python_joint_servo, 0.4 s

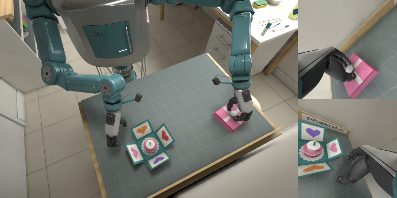R joints 64 -2 -62 78 14 -100 83, 563 20 63, 0 9 -100, 91 -41 -4, 64, tips 15 7 125, 21 86 125, 4 86 125. L joints 96 76 -107 92 60 -43 51, 530 501 54, 0 0 -100, -95 -31 0, 30, tips 15 -21 125, 21 -67 126, 4 -65 126. Torso joints 297. Base. Camera 786 135 695, -51 2 -86, 11 99 -4
right.servo_j([1.121, -0.030, -1.075, 1.367, 0.243, -1.737, 1.444])
right.gripper.move(0.064)
right.move_thumb(0.015, 0.007, 0.125)
right.move_index(0.021, 0.086, 0.125)
right.move_middle(0.004, 0.086, 0.125)
left.servo_j([1.675, 1.334, -1.871, 1.604, 1.042, -0.749, 0.883])
left.gripper.move(0.030)
left.move_thumb(0.015, -0.021, 0.125)
left.move_index(0.021, -0.067, 0.126)
left.move_middle(0.004, -0.065, 0.126)
torso.move(0.297)
base.move(0.000, 0.000, 0.000)

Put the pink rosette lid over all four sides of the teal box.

left.gripper.move(0.008)
left.move_thumb(0.015, -0.025, 0.125)
left.move_index(0.021, -0.058, 0.126)
left.move_middle(0.004, -0.061, 0.125)
